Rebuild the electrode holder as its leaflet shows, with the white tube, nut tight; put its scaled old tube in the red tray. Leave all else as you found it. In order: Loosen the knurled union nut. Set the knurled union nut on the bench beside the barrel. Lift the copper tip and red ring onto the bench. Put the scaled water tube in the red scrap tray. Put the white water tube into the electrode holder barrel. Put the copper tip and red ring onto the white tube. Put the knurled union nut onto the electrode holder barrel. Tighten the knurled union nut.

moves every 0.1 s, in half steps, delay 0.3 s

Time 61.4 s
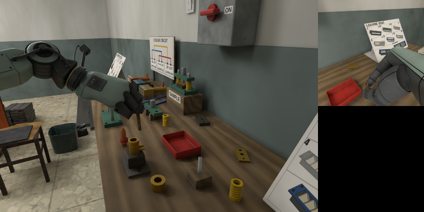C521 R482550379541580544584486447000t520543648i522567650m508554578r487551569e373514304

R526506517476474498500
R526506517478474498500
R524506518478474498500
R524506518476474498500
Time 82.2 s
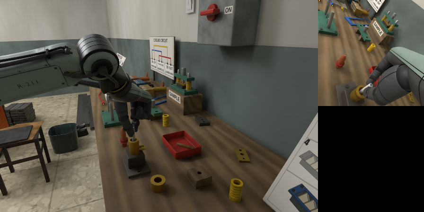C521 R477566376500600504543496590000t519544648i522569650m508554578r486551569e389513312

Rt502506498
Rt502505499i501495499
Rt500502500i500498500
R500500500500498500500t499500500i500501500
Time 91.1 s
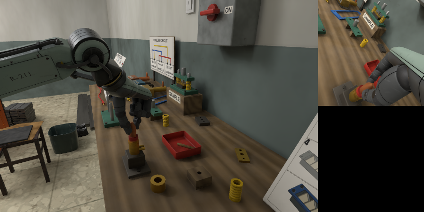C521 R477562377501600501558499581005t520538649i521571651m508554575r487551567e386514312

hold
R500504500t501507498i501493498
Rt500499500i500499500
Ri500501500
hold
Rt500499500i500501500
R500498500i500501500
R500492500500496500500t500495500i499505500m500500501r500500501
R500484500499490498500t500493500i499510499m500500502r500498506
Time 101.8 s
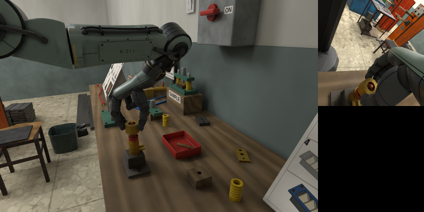C521 R477562377500600501404500529033t519529649i531580650m509581650r486552568e432493334

R500508500499464498500
R502508499500464500500
R500508500500464500500
R500508500499464498500
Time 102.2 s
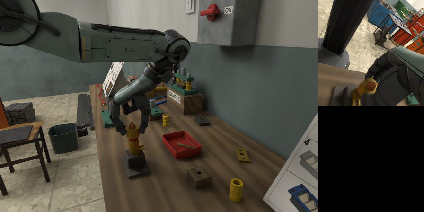C521 R477565377500600501400500502033t519529649i531580650m509581650r486552568e435488340

R499510498497464499500
R500510500498466501500
R500510500500468500500
R500508500500476500500
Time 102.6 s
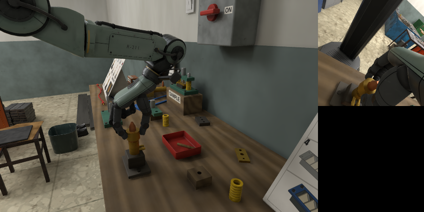C521 R477567376500600500403500474033t519529649i531580650m509581650r486552568e436484345

R500506500499484498500
hold
hold
R501502502500508500500t502522494i498489497m499490496
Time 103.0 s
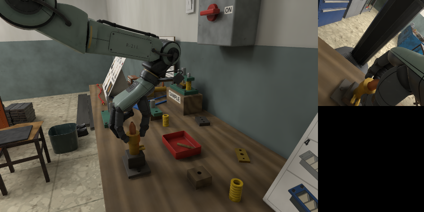C521 R477569376499600500410500456033t520529649i531580650m509581650r486552568e436482348

R501502502500520500500t503529492i498485496m499486495
R501502502500550500500t503530491
R501502502500578500500m499485495
R500502500502588499500i498484495m499485494
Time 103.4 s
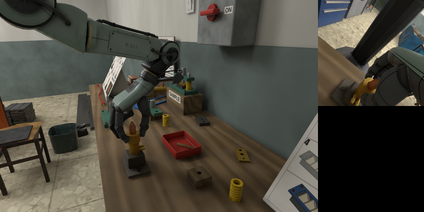C521 R477569376500600500408500462032t520529648i531580650m508581650r486552568e437482348

R500502500502590499500
R500502500503592501500
R500502500503592501500
R500502500502590499500
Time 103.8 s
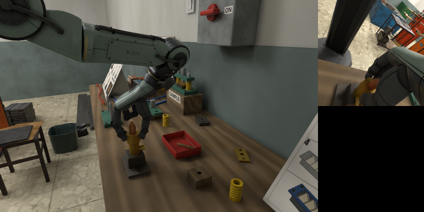C521 R477569376500600499403501523032t520529649i531580650m508580650r486552568e434490337

R500502500502592499500
R500502500502592499500
R500502500502592499500
R500502500502588499500
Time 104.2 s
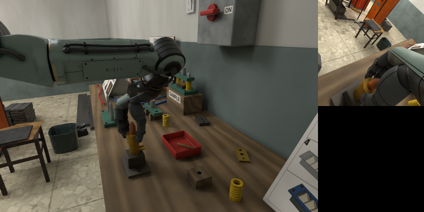C521 R477569377500600500440501580032t520529649i532580650m508580649r486552568e420502324

R500502500502584499500
R500502500502580499500
R500502500502576499500
R500502500502568499500
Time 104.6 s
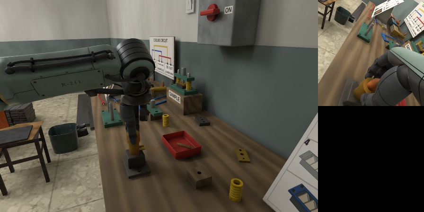C521 R477569377500600499502501600032t520529649i531580650m508580649r486552568e401510316

R498502501499564498500
R500502500499560498500
R500502500502556499500
R500502500502556499500
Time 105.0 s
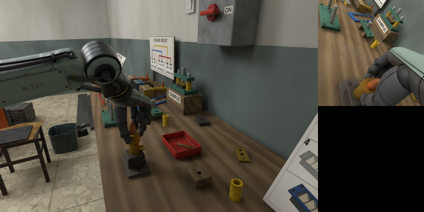C521 R477569377500600499552501585032t520529649i531580650m508580649r486552568e388513312

R500502500499554498500
R498502501499552498500
R498502501500552500500
R500502500500554500500
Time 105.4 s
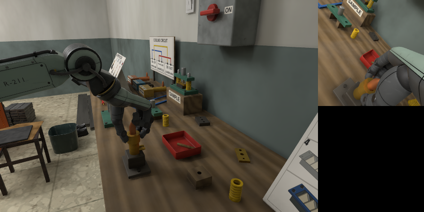C521 R477569377500600500583500556032t519529649i531580650m508580649r486552568e382514311

R500502500500554500500
R498502501500556500500
R498502501500560500500
R498502501498564501500
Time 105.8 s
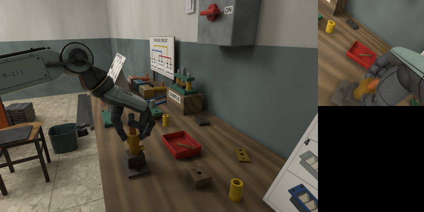C521 R477569377500600500598500520032t519529649i531580650m508580650r486552568e382514312

R498502501498570501500
R498502501498574501500
R498502501498578501500
R498504501498582501500
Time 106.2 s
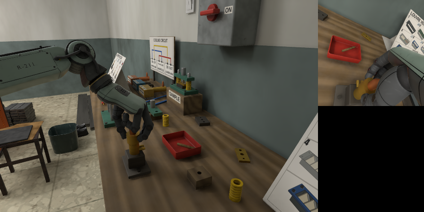C521 R477569377500600500596500471032t519529648i531580650m508580650r486552568e387513319

R498504501498586501500
R498502501498586501500
R498504501499586503500
R500504500499586503500
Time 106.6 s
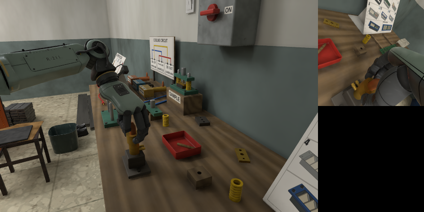C521 R477569376500600500562500421031t519529648i532580650m508580650r486552568e398508333

R500502500499586503500
R498502501499574503500
R498502501499542503500
hold
